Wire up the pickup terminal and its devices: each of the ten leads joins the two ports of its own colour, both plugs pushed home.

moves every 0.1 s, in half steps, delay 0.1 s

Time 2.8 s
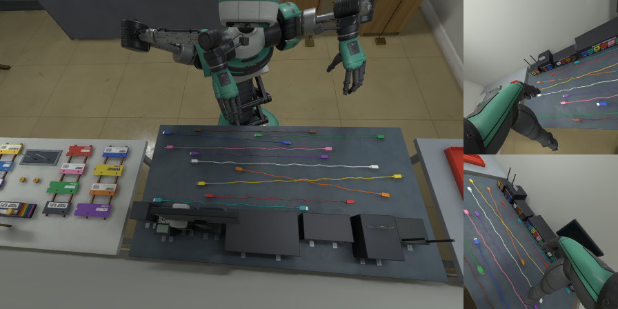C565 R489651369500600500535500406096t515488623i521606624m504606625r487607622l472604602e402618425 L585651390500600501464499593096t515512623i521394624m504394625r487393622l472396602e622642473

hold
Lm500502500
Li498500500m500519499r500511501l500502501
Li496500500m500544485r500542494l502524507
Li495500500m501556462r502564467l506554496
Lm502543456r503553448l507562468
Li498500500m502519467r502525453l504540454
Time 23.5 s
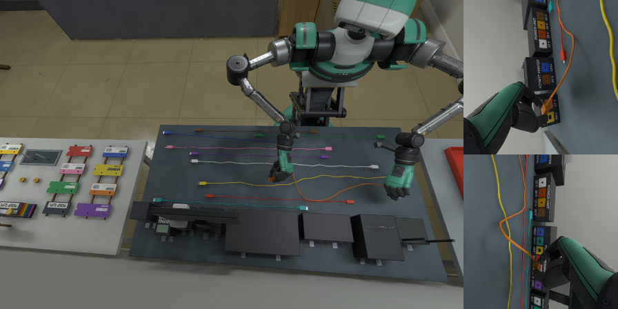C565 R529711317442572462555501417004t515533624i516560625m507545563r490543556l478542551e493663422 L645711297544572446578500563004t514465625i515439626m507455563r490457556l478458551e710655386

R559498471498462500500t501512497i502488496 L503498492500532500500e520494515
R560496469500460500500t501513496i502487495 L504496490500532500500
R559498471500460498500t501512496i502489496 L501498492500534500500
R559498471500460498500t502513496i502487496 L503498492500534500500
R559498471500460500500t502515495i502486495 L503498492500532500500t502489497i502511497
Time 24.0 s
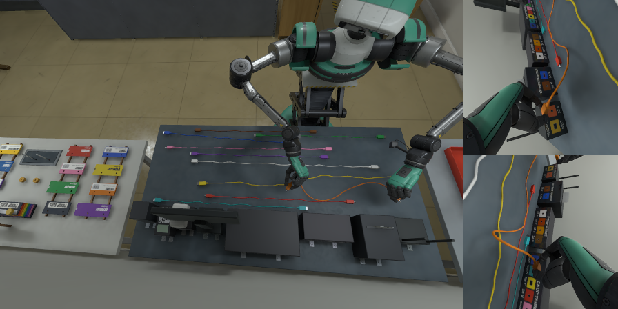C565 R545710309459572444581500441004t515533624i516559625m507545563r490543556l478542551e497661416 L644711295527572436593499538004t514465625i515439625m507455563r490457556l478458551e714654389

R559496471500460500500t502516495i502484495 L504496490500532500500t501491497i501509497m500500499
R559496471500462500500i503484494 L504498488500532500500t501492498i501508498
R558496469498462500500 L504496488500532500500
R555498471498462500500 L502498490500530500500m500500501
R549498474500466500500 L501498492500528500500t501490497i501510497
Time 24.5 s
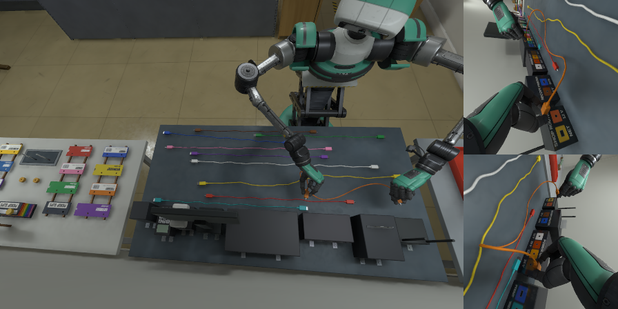C565 R561710300480572434596500472003t515534624i516559625m507545563r490543556l478542551e503660407 L645710292508572431599500511004t514465625i515439626m507455563r490457556l478458551e716654390

R540498480500474498500 L501498494500522500500t501492497i501509497
R528498488500482498500 L502498498500516500500
R515498494498488500500 L500498500500510500500
Rt502511497i501490497l500500499 Li501508498
Rt502506498i500494498
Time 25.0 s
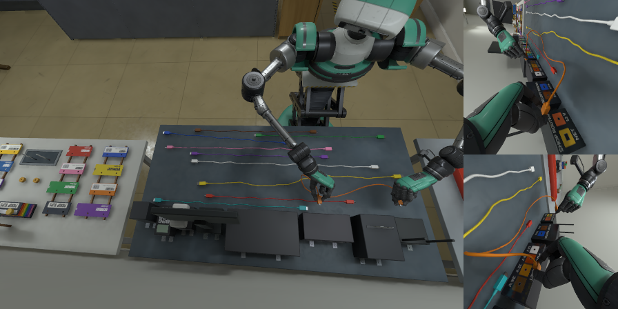C565 R571710295495572431600500492003t515534624i517559625m507545563r490543556l478542551e509665401 L645710290495572431600500493004t514466624i515439625m507455564r490457556l478458551e716662389

hold
Rl501500501
Rt501507498
hold
hold
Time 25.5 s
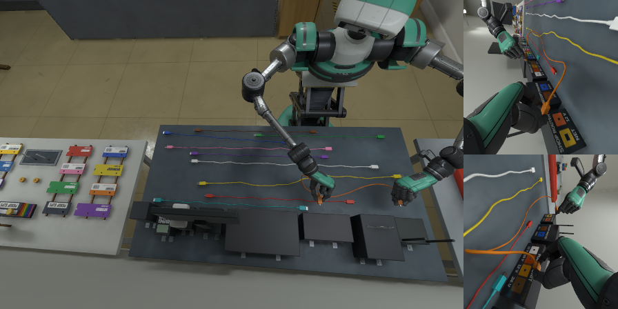C565 R571710295495572431600500493004t516533624i516560625m507545563r490543556l479542551e509665401 L644710290495572431600500493004t515465624i515439626m507455564r490457556l478458551e716662389

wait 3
R498506500e503494496 L502506498
R500516498e502498498 L503516494498498500500
R503530494500502500500 L504532490
R505542493 L506542487498496500500e493516495
R506544491498502500500 L507546485e491518494
R504540488 L507542485498496502500e489518492
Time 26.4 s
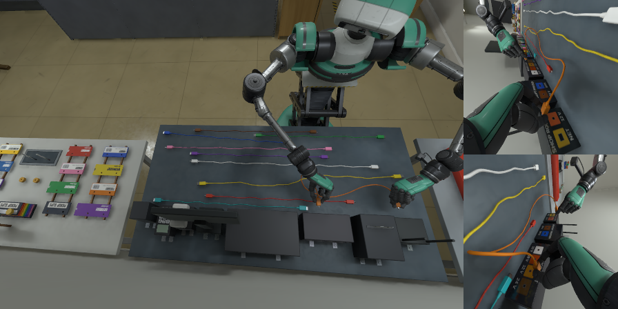C565 R571715294495572431600500492004t516533624i516560625m507545563r490543556l479542551e510666400 L645716288496572430600500494004t515465624i515439626m507455564r490457556l478458551e715665388

R502530488 L504532487
R502518488 L502518486
R499508492 L500508490
R499502494 L499502494
Rt500507498m500500501 L500498498
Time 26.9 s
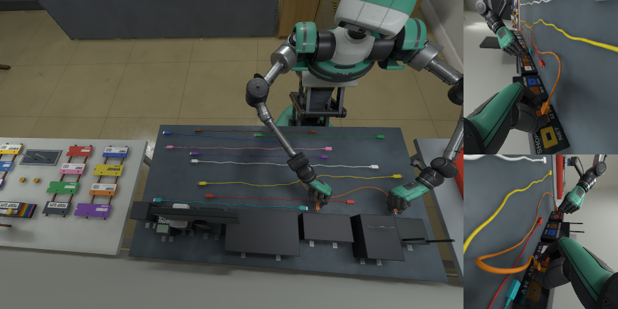C565 R571722291494571430600500492004t516533624i516560625m507545563r490543556l479542551e513670398 L646723285497571430600500496004t515465624i515439626m507455564r490457556l478458551e712669386

hold
hold
hold
hold
hold
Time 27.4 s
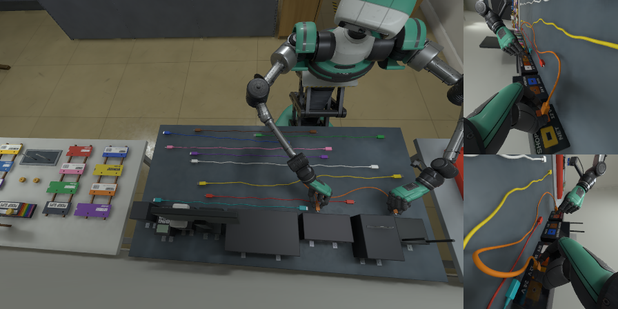C565 R572722291494571430600500492004t515533624i516560625m507545564r490543556l479542551e513671397 L646723284497571430600500496004t515465624i515439626m507455564r490457556l478458551e712669386

hold
hold
hold
hold
hold
